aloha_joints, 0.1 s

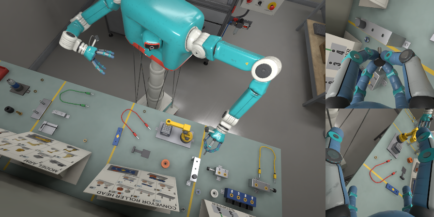R joints 41 42 -30 108 114 -84 34, 343 -96 322, -41 76 -51, 89 46 -3, 126, tips 0 -73 123, 72 0 123, 0 72 123, -72 0 123. L joints -10 112 -54 109 110 25 76, 313 633 172, 74 8 -66, 0 -99 -13, 11, tips 0 11 121, 11 0 123, 0 -13 122, -13 0 122. Torso joints 615. Base. Camera 674 501 1080, -38 -22 -90, -64 76 9
[-0.181, 1.955, -0.950, 1.900, 1.913, 0.440, 1.329, 0.09, 0.000, 0.011, 0.121, 0.011, 0.000, 0.123, 0.000, -0.013, 0.122, -0.013, 0.000, 0.122, 0.713, 0.729, -0.530, 1.883, 1.995, -1.468, 0.597, 1.00, 0.000, -0.073, 0.123, 0.072, 0.000, 0.123, 0.000, 0.072, 0.123, -0.072, 0.000, 0.123, 0.615, 0.000, 0.000, 0.000]

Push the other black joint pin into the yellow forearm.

[-0.258, 1.926, -1.031, 2.027, 1.971, 0.791, 1.331, 0.00, 0.000, -0.007, 0.109, -0.019, 0.000, 0.100, 0.000, 0.014, 0.102, 0.017, 0.000, 0.101, 0.713, 0.728, -0.530, 1.883, 1.995, -1.467, 0.598, 1.00, 0.000, -0.073, 0.123, 0.072, 0.000, 0.123, 0.000, 0.072, 0.123, -0.072, 0.000, 0.123, 0.615, 0.000, 0.000, 0.000]
